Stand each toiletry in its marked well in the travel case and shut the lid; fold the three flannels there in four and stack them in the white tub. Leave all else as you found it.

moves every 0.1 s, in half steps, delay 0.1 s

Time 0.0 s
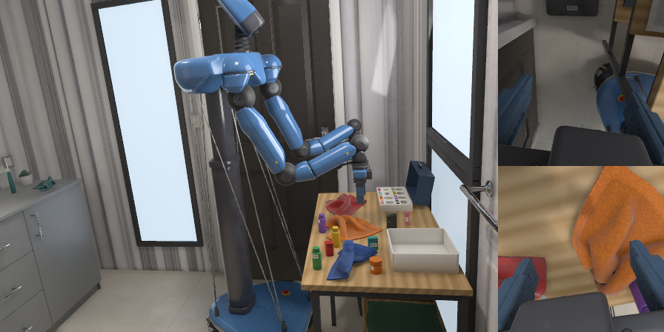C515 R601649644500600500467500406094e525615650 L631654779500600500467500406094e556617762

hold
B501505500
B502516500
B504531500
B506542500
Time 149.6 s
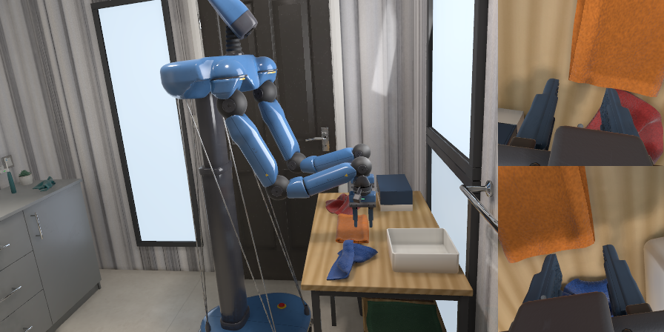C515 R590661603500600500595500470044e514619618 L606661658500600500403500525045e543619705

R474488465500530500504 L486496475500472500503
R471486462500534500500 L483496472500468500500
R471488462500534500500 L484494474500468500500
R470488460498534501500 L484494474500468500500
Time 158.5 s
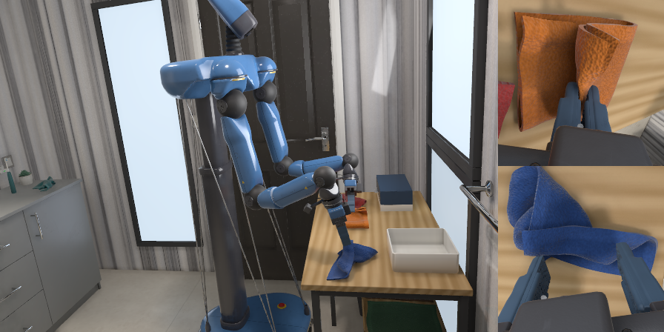C515 R564654564524597498493500400069e492624613 L592667654485582445478443421008e529625719

L504518518486500503500
L503514514489500504500
L503512509491500503500
L500510506
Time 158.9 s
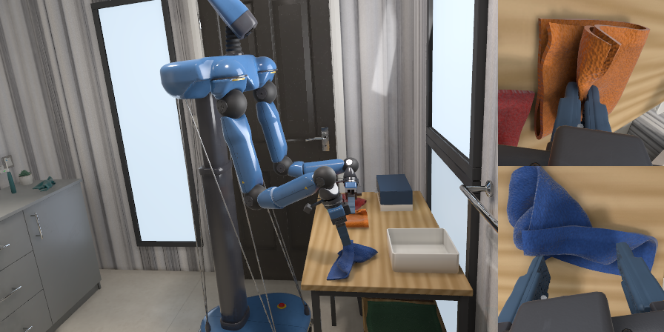C515 R564654564524597498493500400069e492624613 L593671657483576437481435427008e528625721

L500506504496500501500
hold
hold
hold
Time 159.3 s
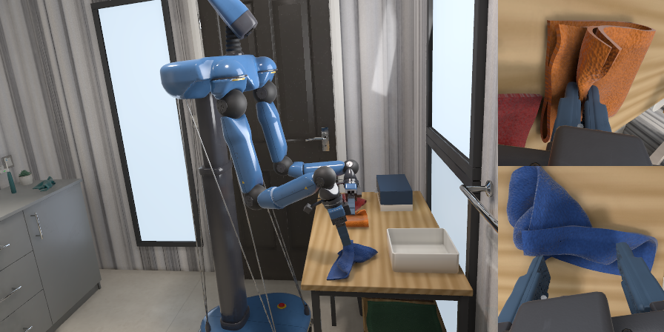C515 R564654564524597498493500400069e492624613 L593672658482574436481433428008e528625721

L499496498500500500509
L500494494500500500518
L499492492
L497492493498500501518
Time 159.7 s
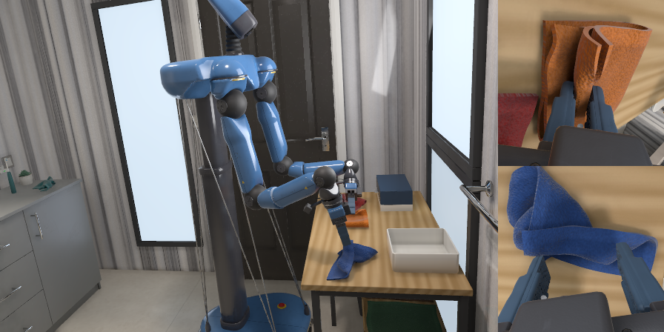C515 R564654564524597498493500400069e492624613 L593671657482575436481433428023e528625721

L497494493
L497494493500500500509
L498492494
L498492494500500500509
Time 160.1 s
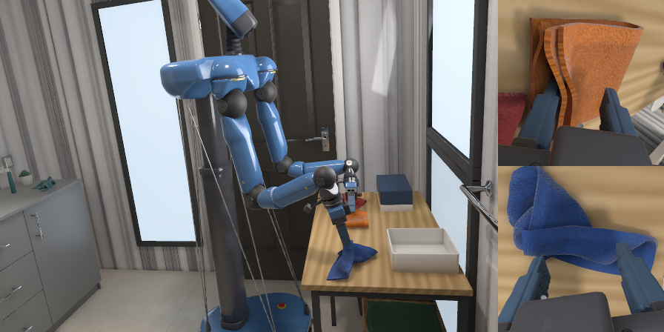C515 R564654564524597498493500400069e492624613 L593670655482574436481433428043e528625721

L497494493
L497494493
hold
hold
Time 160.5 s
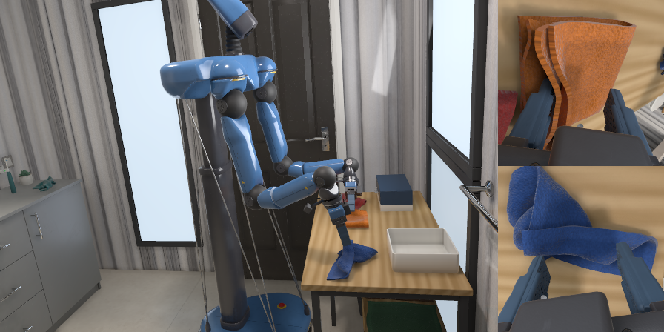C515 R564654564524597498493500400069e492624613 L592669654482574435481433428052e528625721

hold
L501498504
L503496509
L504494516
L504494522
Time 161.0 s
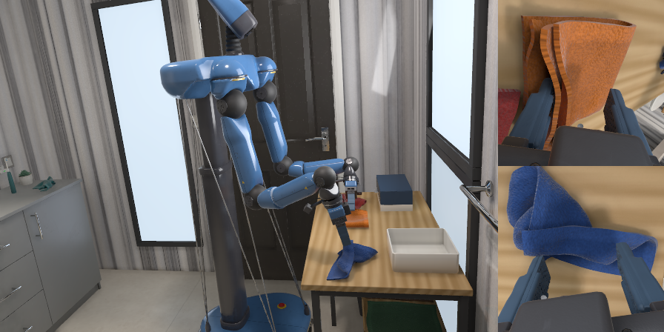C515 R564654564524597498493500400069e492624613 L593668655482574435481433428052e528625721

L506492528
L507486531
L508482533501502497500
L507480536503504497500
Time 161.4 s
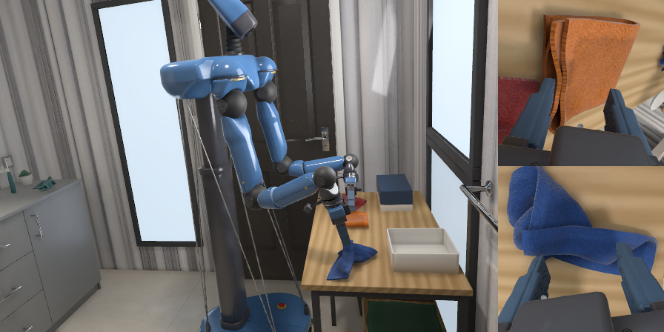C515 R564654564524597498493500400069e492624613 L594666662482574435481433428052e528625722

L506482540507508491500
L503488544511514485497
L502492544515518482500
L502492544516520481500
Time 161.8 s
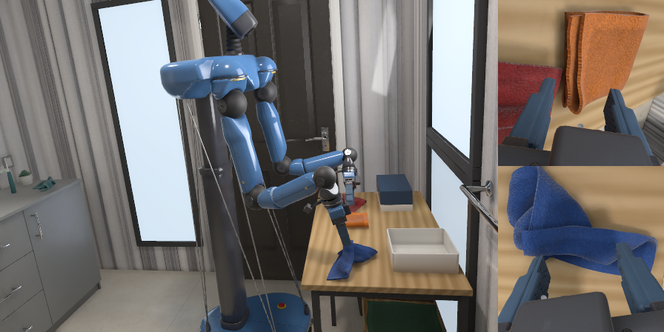C515 R564654564524597498493500400069e492624613 L595662671484580442469440426052e527625723

L500494547516520481500
L500494547516520479500
L500494545516520479500
L502494546516522479497
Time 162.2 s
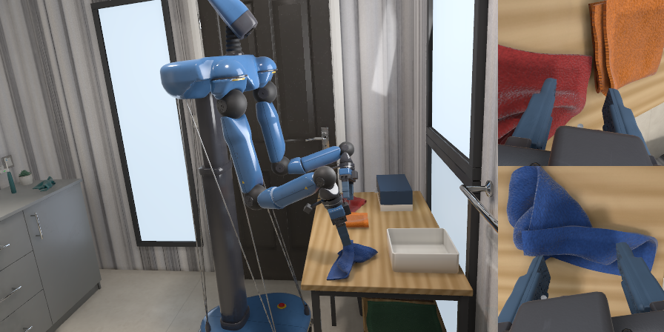C515 R564654564524597498493500400069e492624613 L596661681489588454449455426049e526625724

L502492546516522481500
L502492544516520481500
L502494544516520481500
L502496544516522481500
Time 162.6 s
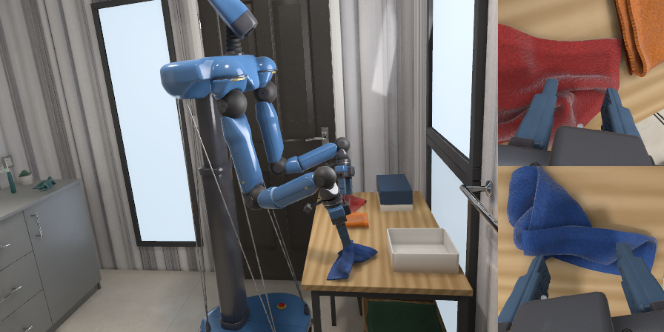C515 R564654564524597498493500400069e492624613 L596659692497594466432473432046e523626724

L498498541515524484500
L496500540514526486500
L498500539514528486500
L498500539515526488500
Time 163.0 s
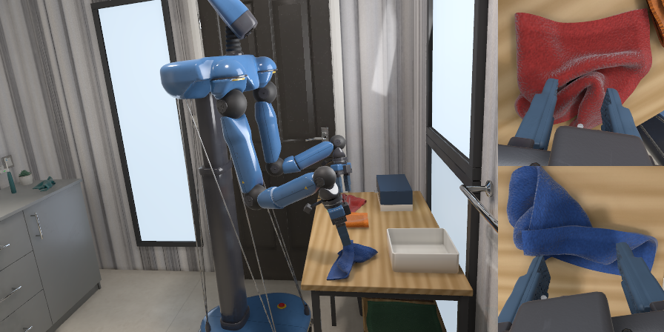C515 R564654564524597498493500400069e492624613 L596659701503597477417490445046e519626725

L498500539517526487500
L498500539516526486500
L498500539514526486500
L496500540515528488500
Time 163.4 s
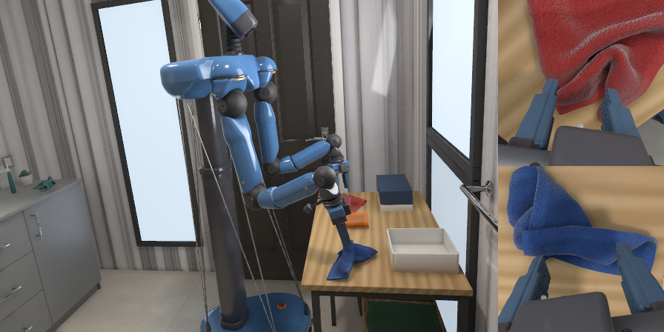C515 R564654564524597498493500400069e492624613 L595659710510599487407505462046e515626726

L498498539515528488500
L498500539515526488500
L498500539514526486500
L497500537514524486500
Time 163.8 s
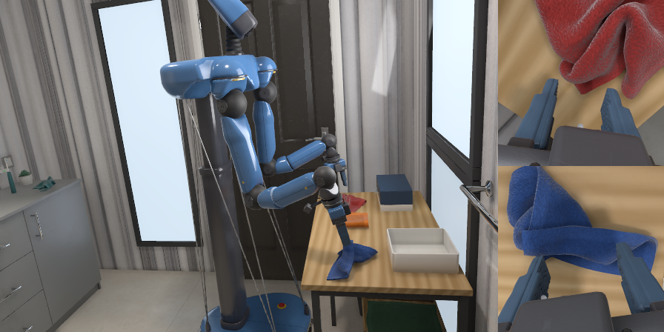C515 R564654564524597498493500400069e492624613 L595659719518598495403517484046e510626726

L498498529511520489500
L499498520509514495500
hold
hold
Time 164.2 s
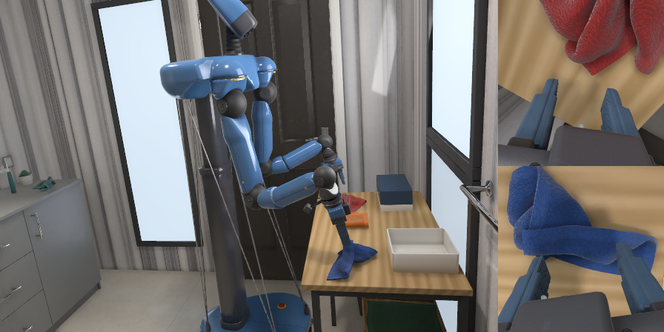C515 R564654564524597498493500400069e492624613 L595659724524597500403524499046e505625726

L500500500
hold
R499500503
R506500515500502500500
R513500534498504501497
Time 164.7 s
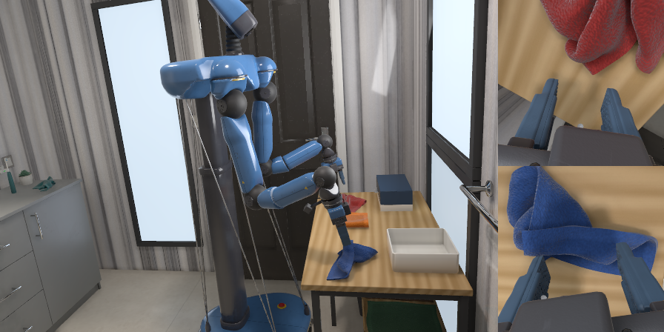C515 R564654564524597499493500400069e492624613 L595659724524597500403524498046e505625726

R521502556499506503500
R527504573501506502500
R530506581501508502500
R531506582501508502500 L500500500
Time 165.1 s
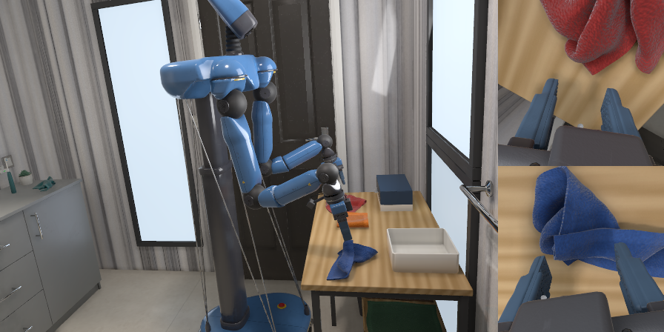C515 R568655576523597497489499401066e491625617 L595659724524597500403524498046e505625726

R531506582501508502500
R531506582501508502500
R529508583505506502500
R528510586510504505497
